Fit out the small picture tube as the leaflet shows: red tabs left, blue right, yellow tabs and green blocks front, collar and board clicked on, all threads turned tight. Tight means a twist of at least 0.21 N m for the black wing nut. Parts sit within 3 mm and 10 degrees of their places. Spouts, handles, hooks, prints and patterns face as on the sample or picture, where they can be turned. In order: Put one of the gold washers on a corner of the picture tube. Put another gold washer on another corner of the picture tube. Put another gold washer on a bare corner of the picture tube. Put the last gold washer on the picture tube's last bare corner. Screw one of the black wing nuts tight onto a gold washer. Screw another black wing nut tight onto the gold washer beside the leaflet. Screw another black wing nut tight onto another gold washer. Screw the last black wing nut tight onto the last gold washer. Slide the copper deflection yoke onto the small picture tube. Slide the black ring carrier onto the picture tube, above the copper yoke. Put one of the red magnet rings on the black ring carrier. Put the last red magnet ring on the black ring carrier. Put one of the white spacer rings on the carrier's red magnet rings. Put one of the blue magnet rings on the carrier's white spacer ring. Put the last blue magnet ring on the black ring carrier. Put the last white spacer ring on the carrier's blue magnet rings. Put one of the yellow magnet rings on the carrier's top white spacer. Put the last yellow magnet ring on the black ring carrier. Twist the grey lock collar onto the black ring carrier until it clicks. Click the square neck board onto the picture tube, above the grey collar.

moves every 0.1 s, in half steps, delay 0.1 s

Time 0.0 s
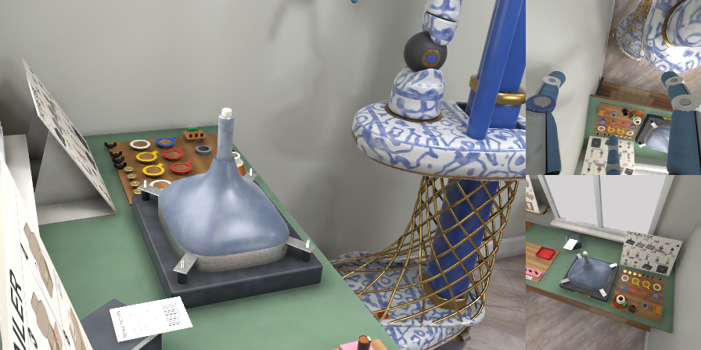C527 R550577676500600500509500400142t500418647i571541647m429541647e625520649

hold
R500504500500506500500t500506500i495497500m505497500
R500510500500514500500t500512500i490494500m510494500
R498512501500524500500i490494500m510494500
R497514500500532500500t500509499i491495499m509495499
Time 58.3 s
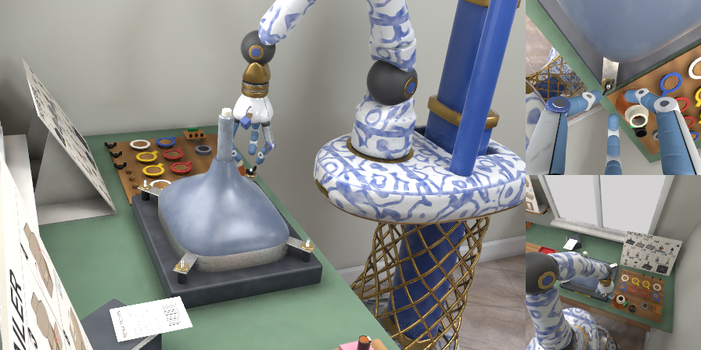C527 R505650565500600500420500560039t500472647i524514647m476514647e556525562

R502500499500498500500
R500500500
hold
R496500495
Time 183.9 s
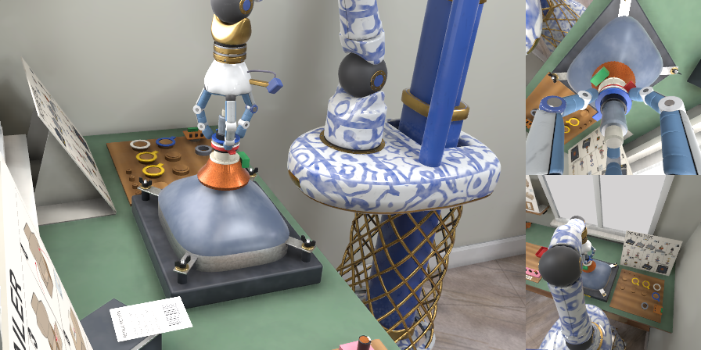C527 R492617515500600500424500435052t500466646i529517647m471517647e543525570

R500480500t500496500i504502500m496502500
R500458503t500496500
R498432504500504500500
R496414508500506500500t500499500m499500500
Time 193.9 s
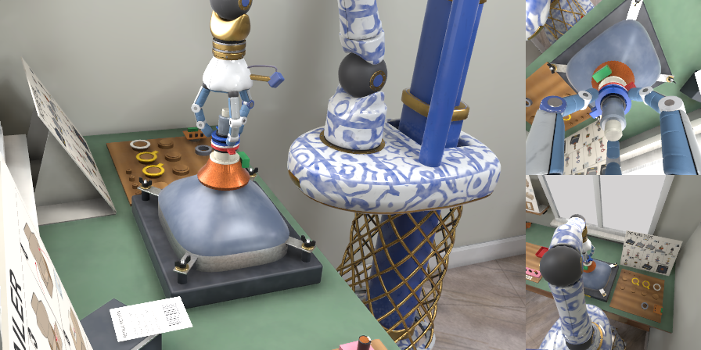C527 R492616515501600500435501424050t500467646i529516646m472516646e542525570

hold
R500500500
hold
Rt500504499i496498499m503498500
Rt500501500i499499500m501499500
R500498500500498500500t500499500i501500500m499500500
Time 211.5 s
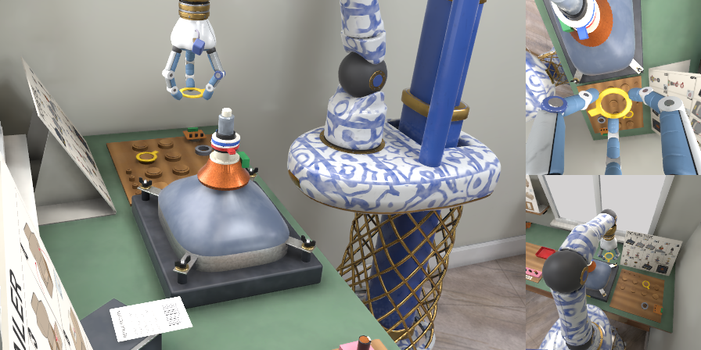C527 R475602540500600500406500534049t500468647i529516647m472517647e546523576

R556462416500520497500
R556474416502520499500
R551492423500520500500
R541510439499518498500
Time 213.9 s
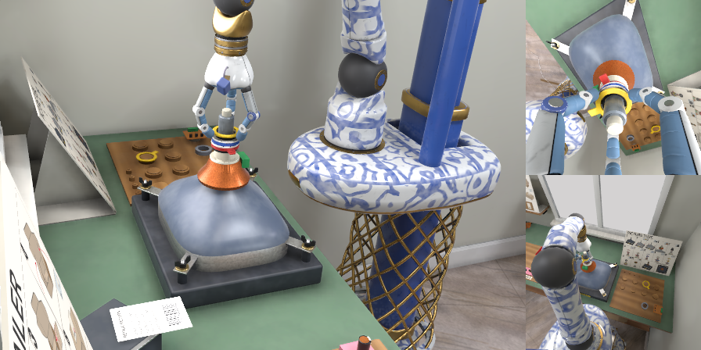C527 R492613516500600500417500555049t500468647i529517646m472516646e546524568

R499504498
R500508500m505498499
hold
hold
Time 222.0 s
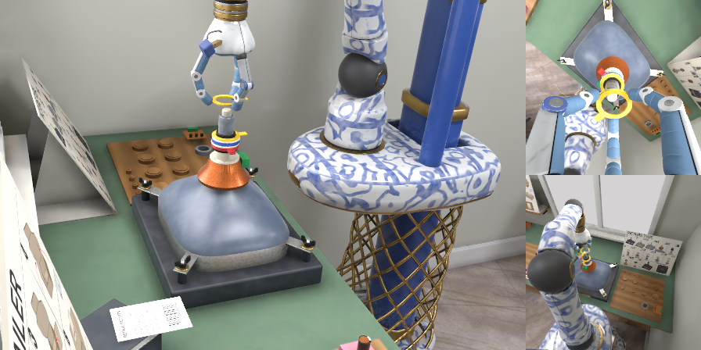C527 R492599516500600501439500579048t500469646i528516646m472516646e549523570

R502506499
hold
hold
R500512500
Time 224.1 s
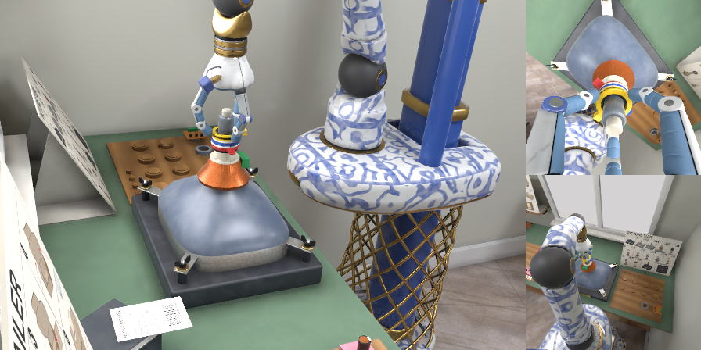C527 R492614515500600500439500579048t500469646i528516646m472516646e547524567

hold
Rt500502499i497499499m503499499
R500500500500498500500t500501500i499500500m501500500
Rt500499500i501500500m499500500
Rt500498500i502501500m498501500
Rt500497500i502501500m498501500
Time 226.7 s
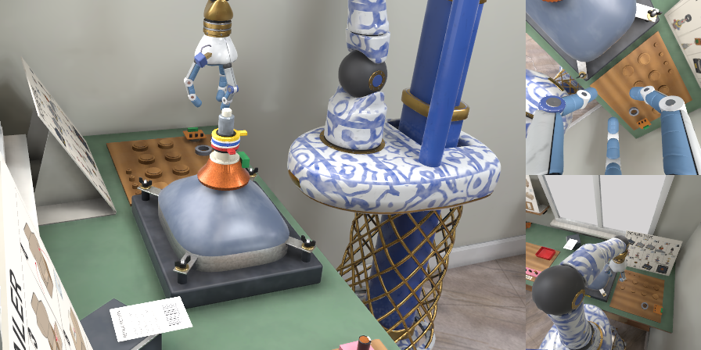C527 R482623573500600499430500572055t500465647i531517647m469517647e550521583

R483566591501496502500
R486566588501496502500
R485566587501496502500
R485568587501496502500
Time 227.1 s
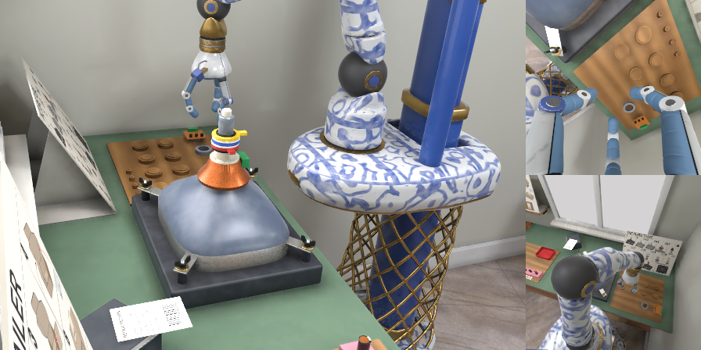C527 R479637592501600499428501569055t500465647i531517647m469517647e538525583

R485570587501496502500
R487572585501496502500
R486572581501496502500
R486574575501496502500
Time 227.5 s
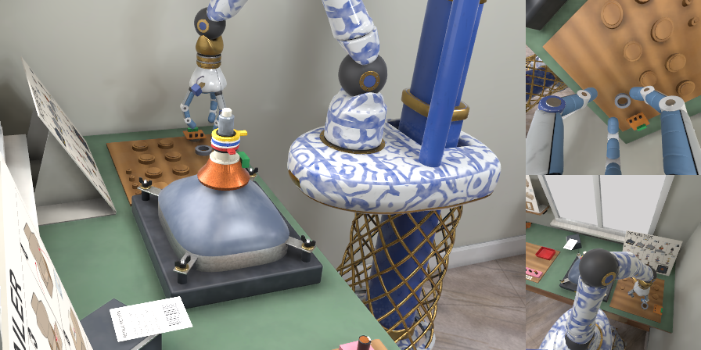C527 R475653610500600499426501567055t500465647i531517647m469517647e522532588

R490576567501496502500
R492564545
R496546524501498502500
R498524507
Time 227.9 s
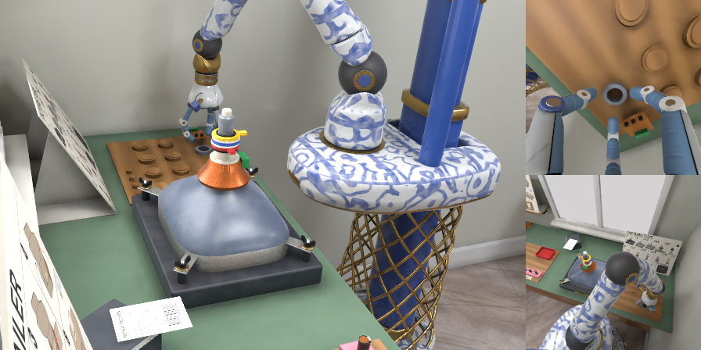C527 R473667622500600500425500566055t500465647i531517647m469517647e511540596

hold
R502500499500500500500
hold
R500500500
R499512498
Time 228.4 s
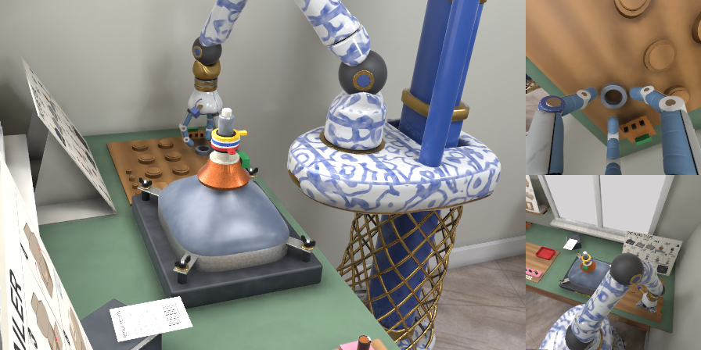C527 R473669623500600500424500565055t500465647i531517647m469517647e511540596

R500524497t500503500i497498500m504498500
R500522497t500506500i495497500m505497500
R502512499i495497500m506497500
R500506500t500506500i495497500m506497500
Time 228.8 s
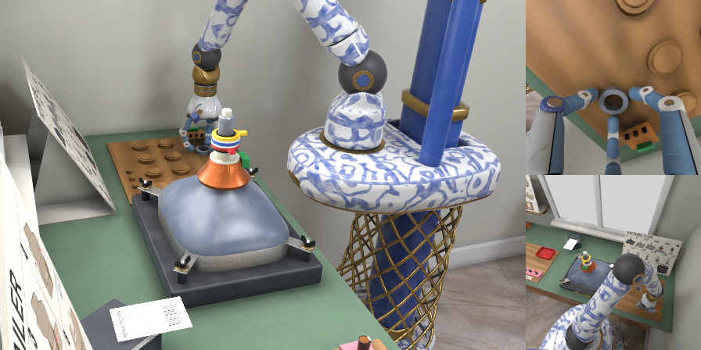C527 R473673622500600500424500565047t500469647i528516647m472516647e508543597

R500502500t500506500i494497500m506497500
R500500500t500506500m506497500
R500498500t500503499i495498498m505497498
R500488500t500507497i490494495m511494495
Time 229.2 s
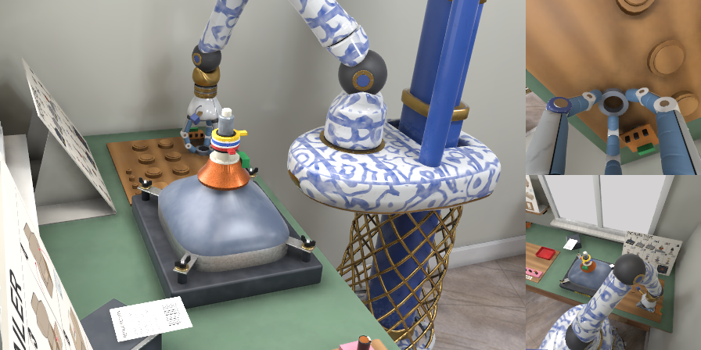C527 R473673622500600500424500565040t500473648i525514648m476514648e508543597

R500474497t500511495i485491493m516491492
R502458493500496500500
R501444489500494500500i485493494
R504426473500492500500
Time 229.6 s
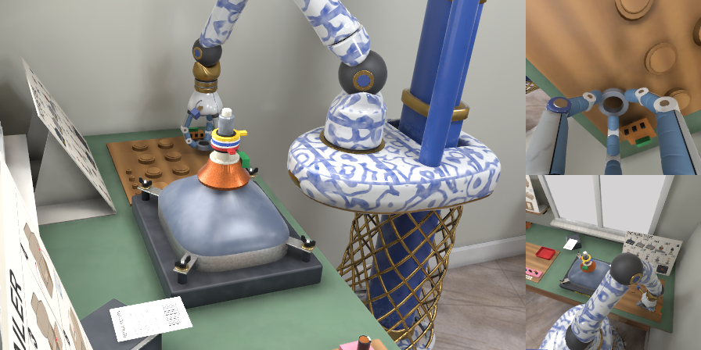C527 R474667621500600500423500564038t500474647i525513647m477514647e514538595

R506412457500490500500
R509406441500488500500
R510410436499488498500
R510414430500488497500
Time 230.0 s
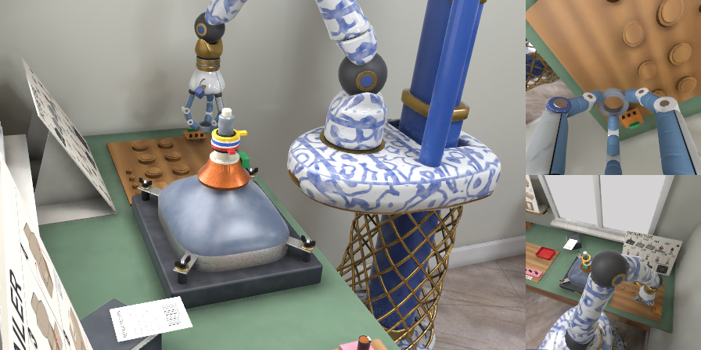C527 R475648611499600500418499558038t500474647i524513647m476514647e530528588

R512416423500488497500
R515422416499488498500
R515424413499488498500
R514430412499490498500
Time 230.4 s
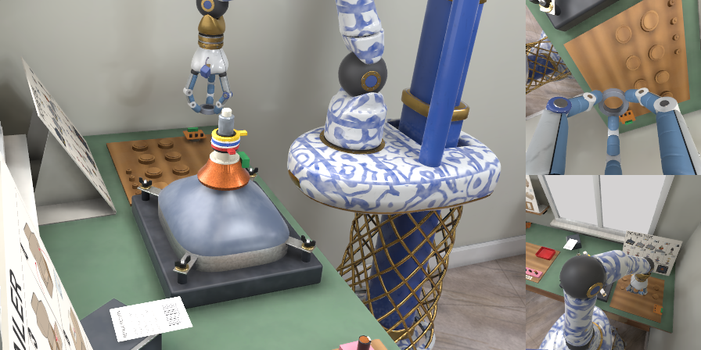C527 R478631595500600500414500550038t500474647i524513647m476514647e545522585

R514432409499490498500
R516436408499488498500
R516436405499488498500
R516440402499488498500
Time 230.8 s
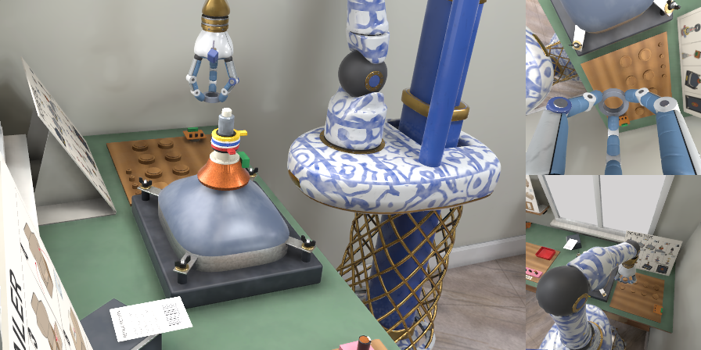C527 R481617576500600501410500543038t500474647i524513647m476514647e555520585

R515444401499488498500
R518450401499488498500
R518452398497488500500
R518454395497488500500
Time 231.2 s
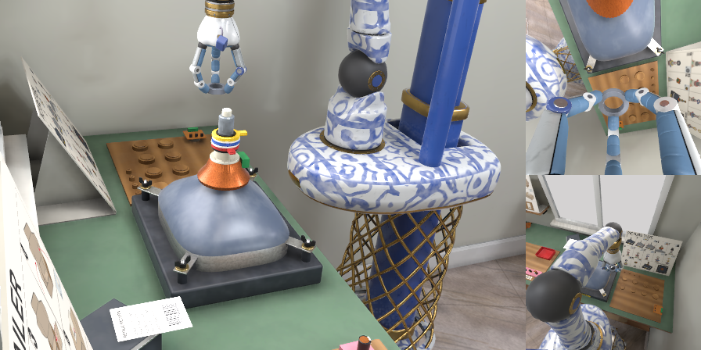C527 R485605555500600501406500535038t500474647i524513647m476514647e556520584

R518460395499488498500
R517466394499488498500
R518472395497488500500
R519484400498488501500
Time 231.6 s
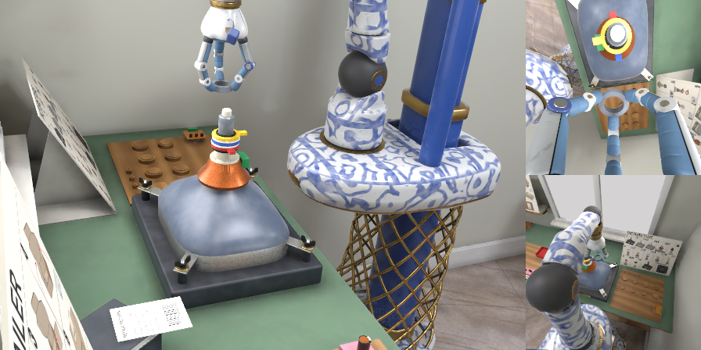C527 R489596533500600501404500527038t500474647i524513647m476514647e552521578

R518498408500490500500i485494494m514491493
R510512436499492498500
R505518468497492500500
R502512490
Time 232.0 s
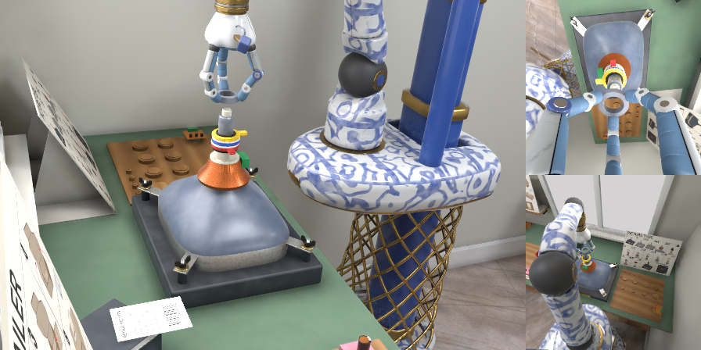C527 R492597516500600501402500520038t500474646i524514646m476513647e548523571

hold
hold
R498500501
R500502500
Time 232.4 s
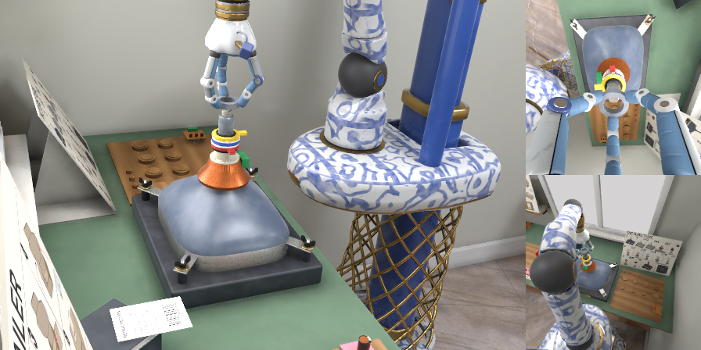C527 R492598515500600500402500518038t500474646i523514646m476513647e548523571

R500512500
R500522497
R500526497
R502524499
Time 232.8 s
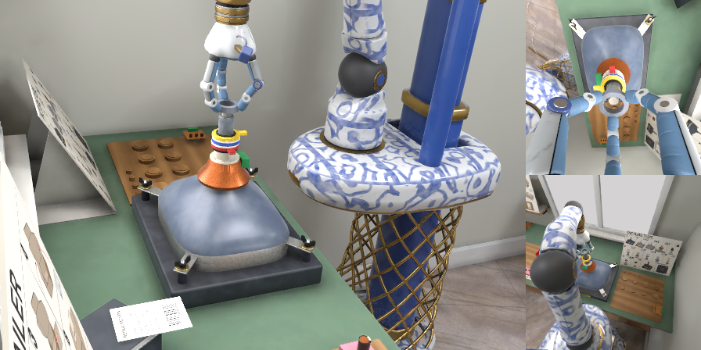C527 R492601515500600500402500518038t500474646i523514646m476513647e547524571

R501528502
R501534502i487493495m516492494
R500536500
R500530500
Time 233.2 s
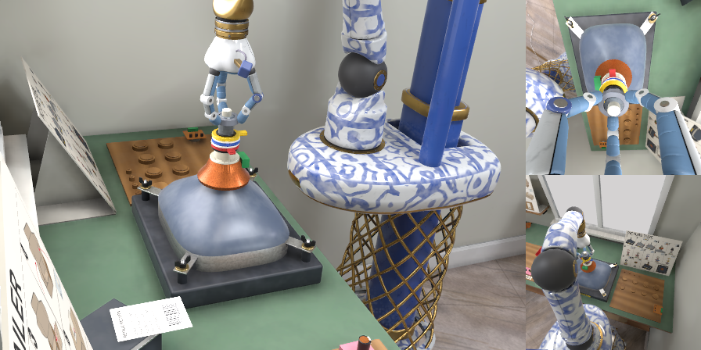C527 R492608515500600500402500518038t500474646i523514646m476513647e546524570

R500518500
hold
hold
R500510500t500518492i477487488m526486486
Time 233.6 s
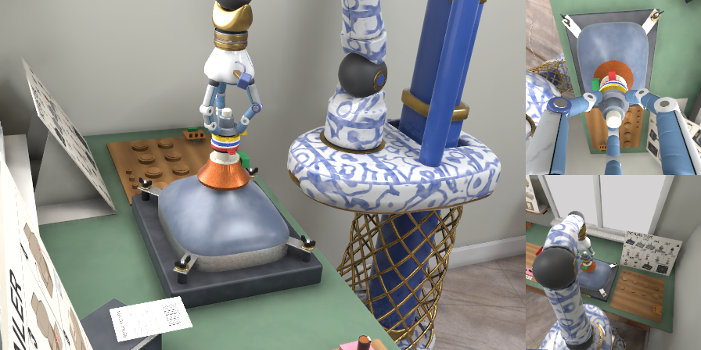C527 R492611515500600500402500518038t500474646i524514646m476514647e546524569

R500518500t500528484i465480476m538479474
R500526500t500531482i462478472m540478470
R500530500i462478472m539477471
R498532501m539477472
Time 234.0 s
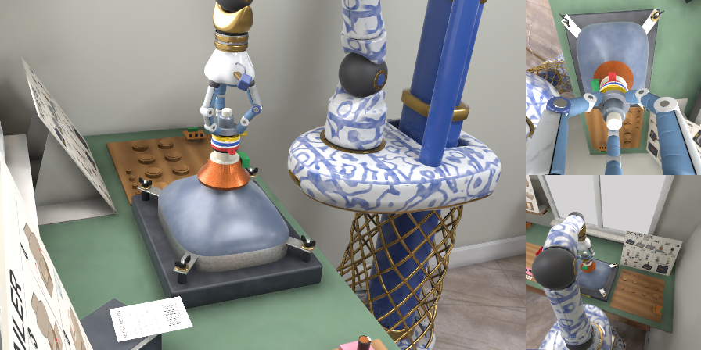C527 R492612515499600499402499518036t500476645i523513645m477514645e546524569

R500534500
R500536500
R500532500
R498518501
R498502501
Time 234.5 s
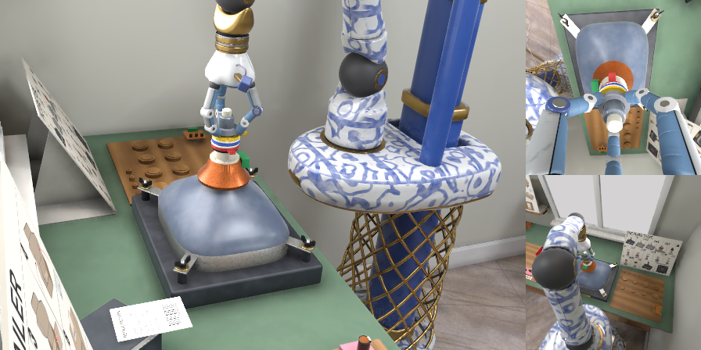C527 R492612515499600499402499518036t500476644i523513645m477514645e546524569

R500500500
R500502500
hold
hold
R500498500t500525488i468482480m534480479
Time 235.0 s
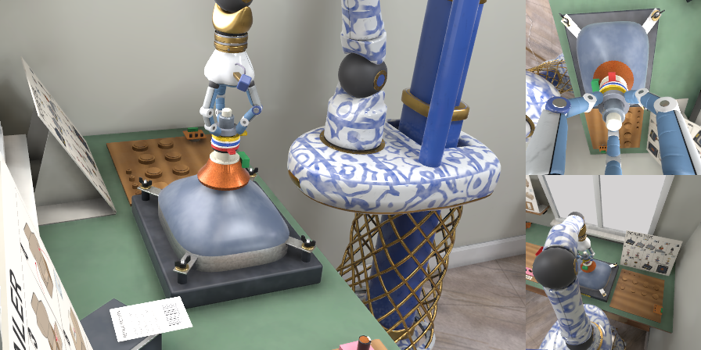C527 R492612515500600500402500518036t500475645i523513645m476514645e546524569

R500494500t500519492i474486487m528484486
R500494500t500513495i481490492m521488491
R500494500t500508498i488494496m514492495
Rt500506499i491495497m511494497
Rt500505499i493496498m509496498
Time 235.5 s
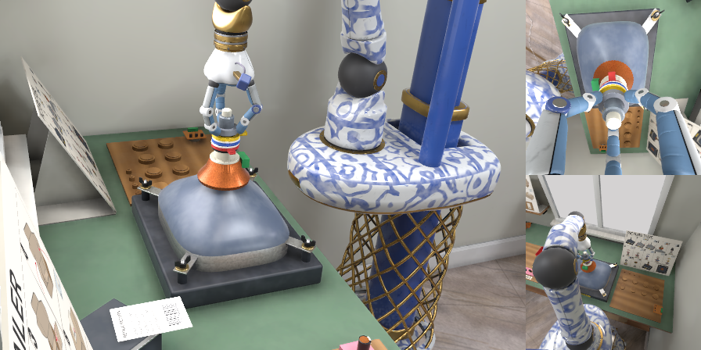C527 R492611515500600500402500518038t500474646i524513646m476514646e546524569

Rt500503499i495498498m506497498
Rt500501499i498499499m502499499
R500498500500498500500t500500499i500500499m500500499
Rt500499500i501500500m499500500
Rt500498500i501501500m499501500
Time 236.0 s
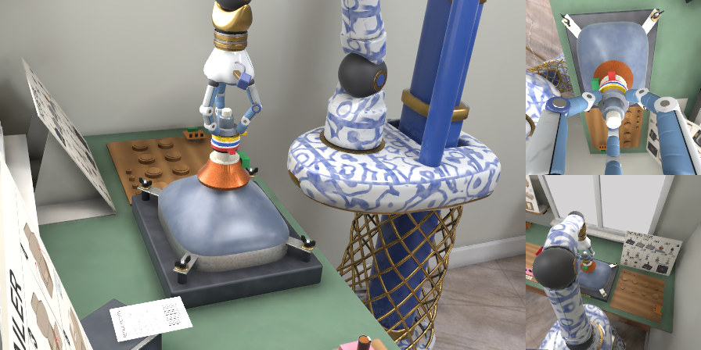C527 R492611515500600500402500518041t500472646i525514646m474515647e546524569

Rt500498500i502501500m499501500
R500496500
R500482500t500493500i506504500m494503500
R501462502t500491500i507505500m493504499
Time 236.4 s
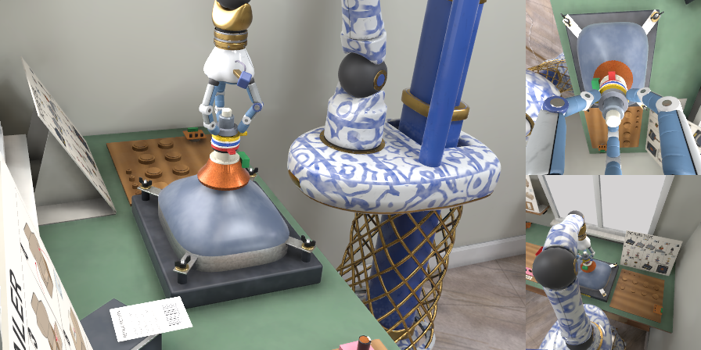C527 R492609515500600500402500517047t500469646i527515646m472516647e546524570

R499442506
R496432514m497502500
R493438529500494500500
R489454550502486499500
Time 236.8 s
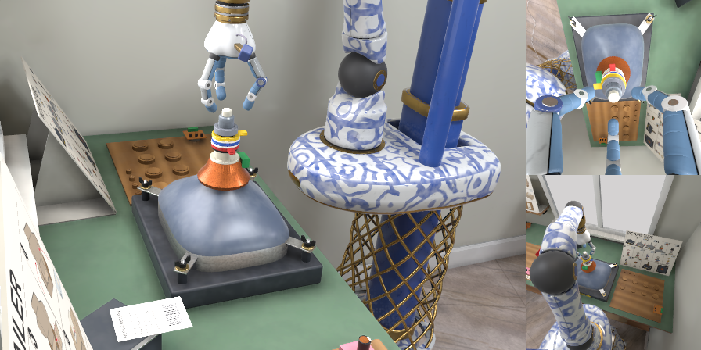C527 R491596518500600499401500516061t500462646i533519646m466519647e549523573

R483478575502478499500
R480498593500474500500
R478514603500474500500
R478528603500474500500
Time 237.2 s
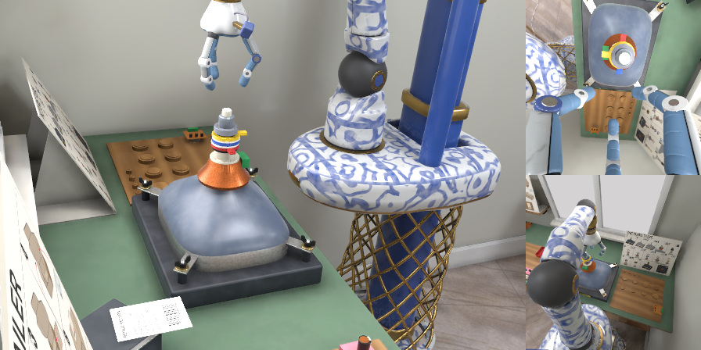C527 R487595537500600499400500498061t500461646i533519646m466519647e554521580

R478538600503474500500
R479544602503474500500
R480546599501474502500
R480548596501474502500
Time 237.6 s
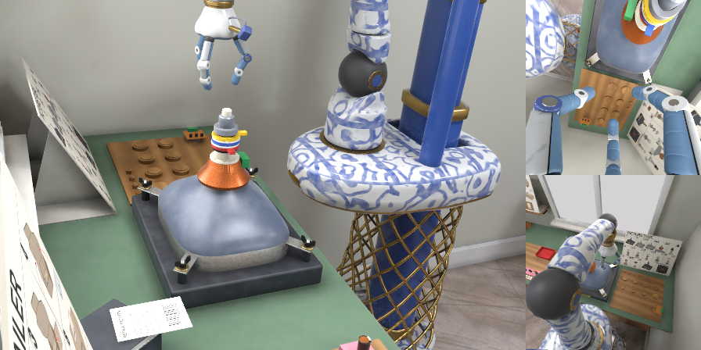C527 R483604558500600499402500479061t500461646i533519646m466519647e556520584

R480552596501472502500
R480554596502472499500
R480556596502472499500
R480556593501474502500
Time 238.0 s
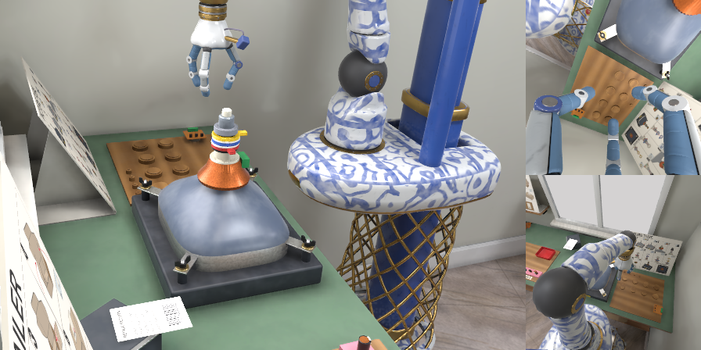C527 R479615578501600499409501460061t500461646i533519646m466519647e552521585

R482558592501474502500
R482560592501474502500
R480560590501474502500
R480560590501472502500
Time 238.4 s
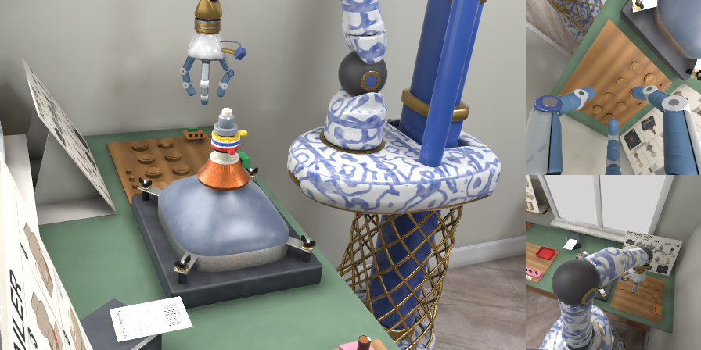C527 R475628598501600499418500443061t500461646i533519646m466519647e542523586

R480562590501472502500
R480564590501474502500
R480566590501474502500
R481564588501472502500
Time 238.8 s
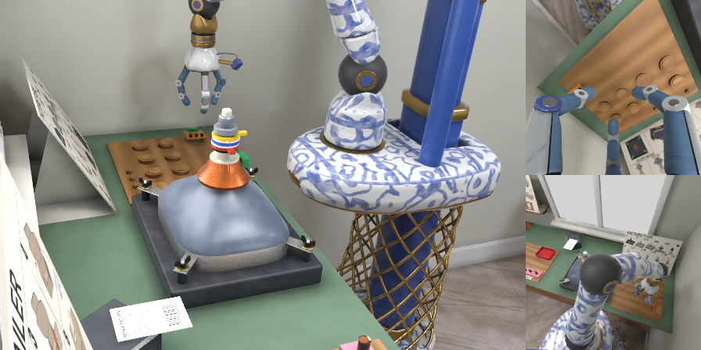C527 R471642617501600499431500428061t500461646i533519646m466519647e528529592

R481566585501472502500
R481568585501472502500e438544545
R481568582501474502500
R483568575501474502500
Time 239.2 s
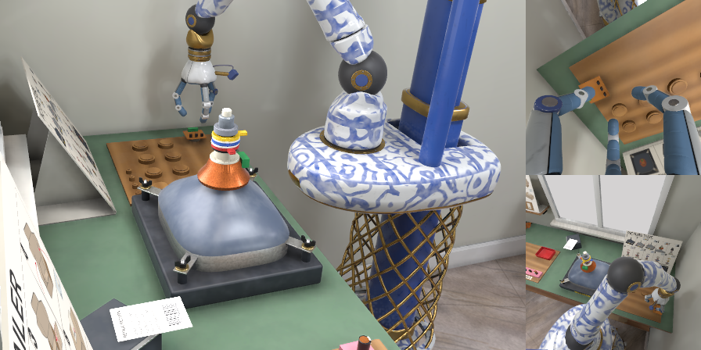C527 R467656635501600500447500415061t500461646i533519646m466519647e515538602

R489556553501478502500
R491540530501482502500
R494520512
hold
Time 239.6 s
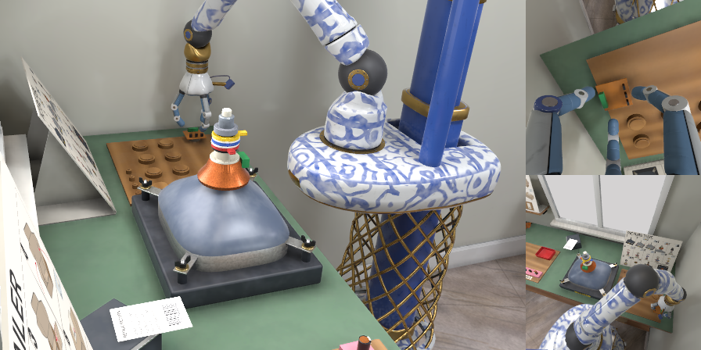C527 R465665644501600500458500409061t500461646i533519646m466519647e509545610

R499500498
hold
hold
hold
R502516499
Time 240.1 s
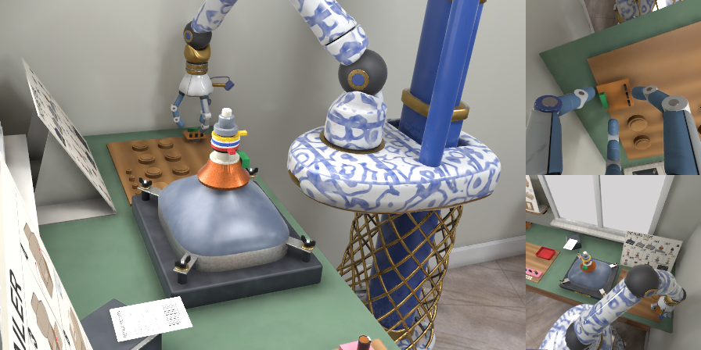C527 R465665643500600500458500409061t500461646i533519646m466519647e509545609

R502532499t500502500i498499500m503499500
R502528499i497498500m504498499
R500516500t500506499i492495498m509495498
Rt500501500i499499500m502499500
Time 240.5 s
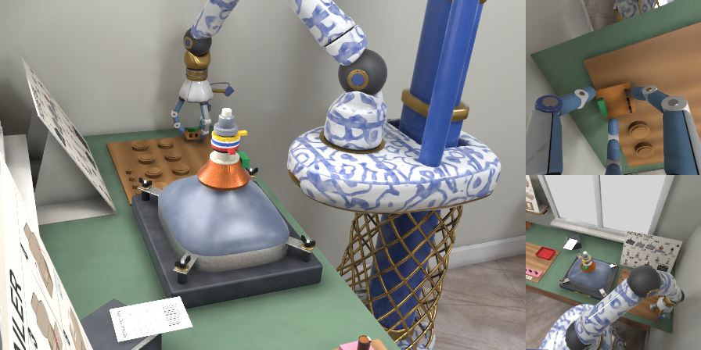C527 R465670643500600500458500409057t500463646i532518646m469518646e507547611

R500502500m499500500
Rt500502501i499500501m501499501
Rt500502500i497499500m503498500
Rt500506499i492495498m509495498
Rt500511497i486492496m515491495
Rt500511497i486492495m515491495
hold
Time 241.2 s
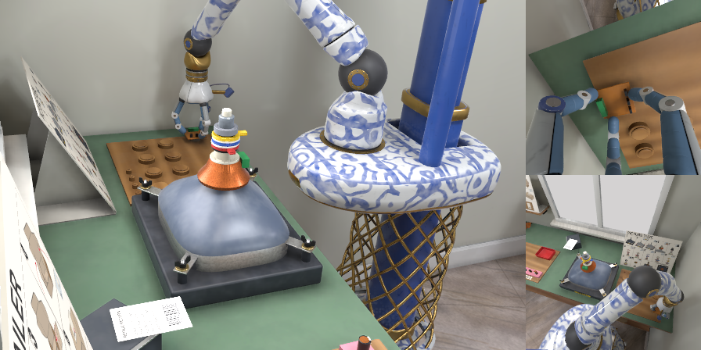C527 R465670643500600500458500409051t500466646i529516646m471517646e507547611

R500502500
hold
R500500500
hold
R500498500
R500488500
R500480500
R502484499
hold
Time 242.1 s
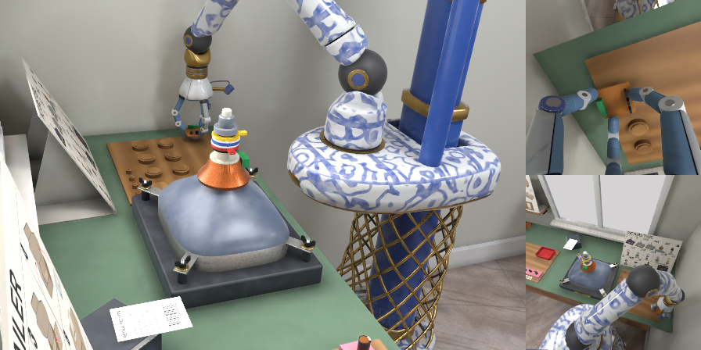C527 R465667643500600500458500409051t500466646i529516646m471517646e509546610

hold
hold
R501480494500506500500
R502456483500516500500
R508430462500524500500
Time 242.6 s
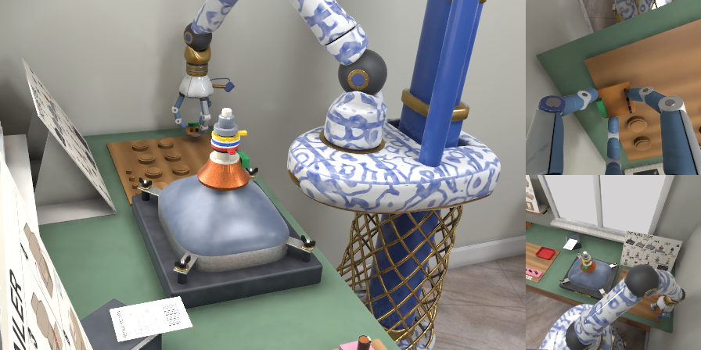C527 R466663641500600500453500412051t500466646i529516646m471517646e511543608

R511414447500528500500
R513408433500530500500
R514412425500532500500
R517416419499532498500
